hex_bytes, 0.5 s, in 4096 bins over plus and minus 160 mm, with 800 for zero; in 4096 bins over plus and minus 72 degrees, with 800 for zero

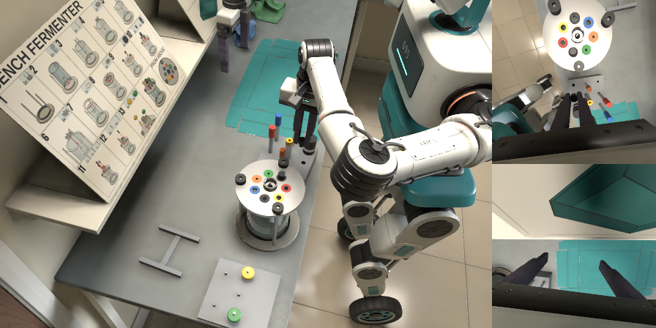R -31 741 1031, 0 100 0, 41 0 91, 128. L 147 760 703, 0 100 1, -92 0 40, 16. Base. Camera 973, 0 77 63, 100 0 0

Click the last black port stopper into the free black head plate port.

800800800800800800000D6486C6D98007FD64EF13800800800
